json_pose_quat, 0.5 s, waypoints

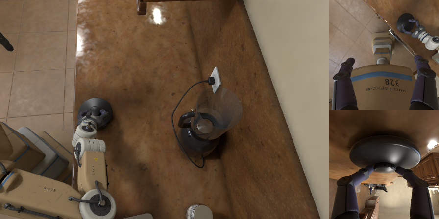R 364 -218 40, 50 48 -72, -70 72 0, 47, tips 0 -31 146, 0 32 147. L 282 -35 463, 0 0 -100, 0 -100 0, 126, tips 0 75 146, 0 -74 147. Camera 198 -628 969, 36 18 -91, 61 -79 8
{"right": {"position": [0.364, -0.218, 0.040], "rotation": [0.345, -0.348, 0.860, 0.140], "gripper": 0.047, "thumb": [0.000, -0.031, 0.146], "index": [0.000, 0.032, 0.147]}, "left": {"position": [0.282, -0.035, 0.463], "rotation": [0.001, -1.000, 0.000, 0.001], "gripper": 0.126, "thumb": [0.000, 0.075, 0.146], "index": [0.000, -0.074, 0.147]}}

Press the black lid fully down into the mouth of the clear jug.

{"right": {"position": [0.366, -0.221, 0.051], "rotation": [0.345, -0.344, 0.862, 0.139], "gripper": 0.029, "thumb": [0.000, -0.006, 0.137], "index": [0.000, -0.006, 0.132]}}
